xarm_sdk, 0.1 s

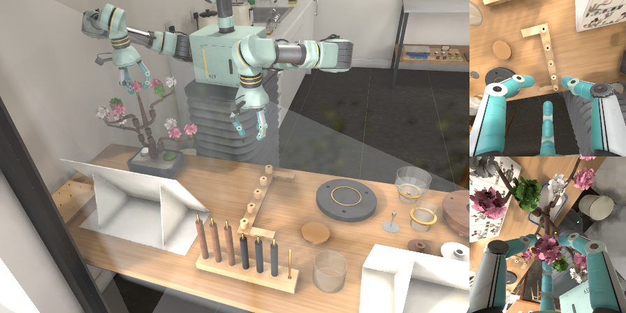R 423 -170 1110, -6 3 -100, -99 -13 5, 41, tips 0 -28 146, 24 14 146, -26 14 146. L 470 318 1051, 0 0 -100, 43 -90 0, 51, tips 0 33 146, 29 -16 146, -29 -17 147. Base. Camera 1267 715 1577, -71 -42 -57, -46 88 -8
right.set_servo_cartesian([422.9, -169.7, 1110.1, 177.1, 2.2, -82.4])
right.set_gripper_position(242)
right.move_thumb(0.0, -28.3, 146.4)
right.move_index(23.7, 13.7, 145.6)
right.move_middle(-25.7, 13.8, 146.5)
left.set_servo_cartesian([470.2, 317.8, 1050.7, 179.8, 0.0, 25.3])
left.set_gripper_position(305)
left.move_thumb(0.0, 33.5, 146.3)
left.move_index(29.1, -16.3, 146.1)
left.move_middle(-29.3, -16.6, 146.6)
base.move(0.0, 0.0, 0.0)

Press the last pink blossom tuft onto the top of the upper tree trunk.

right.set_servo_cartesian([423.1, -170.1, 1125.3, 177.2, 2.3, -82.4])
right.set_gripper_position(304)
right.move_thumb(0.0, -33.7, 146.4)
right.move_index(28.2, 16.5, 146.6)
right.move_middle(-29.3, 16.1, 146.5)
left.set_servo_cartesian([469.8, 317.9, 1050.9, 179.8, -0.1, 25.3])
left.set_gripper_position(306)
left.move_thumb(0.0, 32.9, 146.2)
left.move_index(29.3, -16.3, 146.1)
left.move_middle(-28.6, -16.2, 146.5)
